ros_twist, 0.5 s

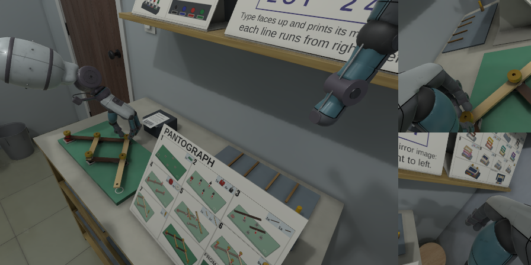R 590 -99 522, 0 -1 -100, 87 -50 0, 119, tips 21 -14 152, 30 130 154, 6 130 155. L 512 620 68, 0 0 -100, -81 59 0, 17, tips 22 -40 152, 33 -78 154, 9 -77 153. Base. Camera 334 -136 609, 48 66 -58, 83 -56 6

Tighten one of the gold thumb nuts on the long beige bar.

right_twist: {linear: {x: 0.000, y: 0.000, z: 0.000}, angular: {x: 0.00, y: 0.00, z: 0.00}}
right_gripper: {position: 0.119}
right_thumb: {thumb_x: 0.000, thumb_y: 0.000, thumb_z: 0.000}
right_index: {index_x: 0.000, index_y: 0.000, index_z: 0.000}
right_middle: {middle_x: 0.000, middle_y: 0.000, middle_z: 0.000}
left_twist: {linear: {x: 0.003, y: 0.000, z: -0.002}, angular: {x: 0.00, y: 0.00, z: -1.76}}
left_gripper: {position: 0.002}
left_thumb: {thumb_x: 0.000, thumb_y: 0.000, thumb_z: 0.000}
left_index: {index_x: 0.000, index_y: 0.000, index_z: 0.000}
left_middle: {middle_x: 0.000, middle_y: 0.000, middle_z: 0.000}
cmd_vel: {linear: {x: 0.000, y: 0.000}, angular: {z: 0.000}}
